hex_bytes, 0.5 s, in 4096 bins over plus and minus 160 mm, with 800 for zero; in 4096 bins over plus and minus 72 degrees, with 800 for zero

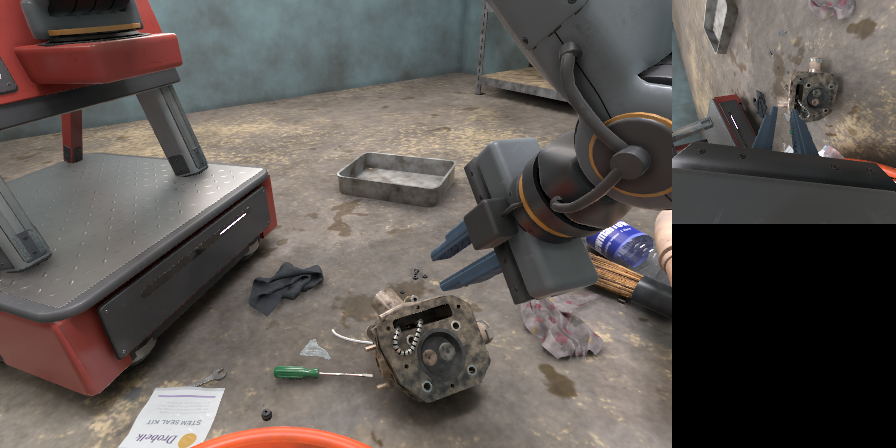R 110 276 392, -25 75 61, 17 66 -73, 24. Camera 509, -3 47 88, 100 7 0

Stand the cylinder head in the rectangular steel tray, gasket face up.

8F48AAA838497E17B7CF1
